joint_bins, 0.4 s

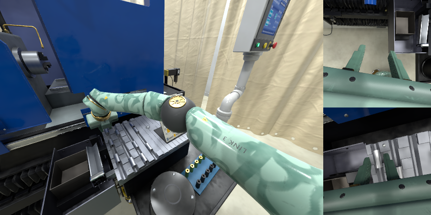R joints 116 -9 -107 43 -110 73 -158, 732 57 194, 46 10 -88, 22 -98 0, 28. L joints 126 82 -59 135 152 -133 104, 410 338 378, 50 0 -87, 0 -100 0, 50. Torso joints 167. Base. Head -23 29. Camera 233 -35 542, 81 -34 -48, -39 -92 0

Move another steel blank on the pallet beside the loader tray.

144 170 124 202 118 126 162 65 128 129 128 128 127 129 127 116 128 128 128 128 128 128
